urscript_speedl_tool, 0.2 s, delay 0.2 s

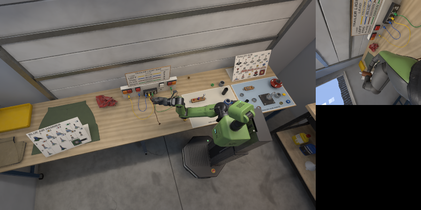R -57 1118 622, -93 -29 -21, -35 77 53, 4, tips 19 31 107, 20 54 109, 7 45 63, -10 43 56. Base. Camera 1600, 0 89 46, 100 0 0

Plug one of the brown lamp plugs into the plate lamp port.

speedl(in_tool([0.003, -0.001, -0.001, 0.00, 0.00, 0.00]), a=5)
rq_move(255)
set_thumb([0.000, 0.000, 0.000])
set_index([0.000, 0.000, 0.000])
set_middle([0.000, 0.000, 0.000])
set_ring([0.000, 0.000, 0.000])
set_base([0.000, 0.000, 0.00])
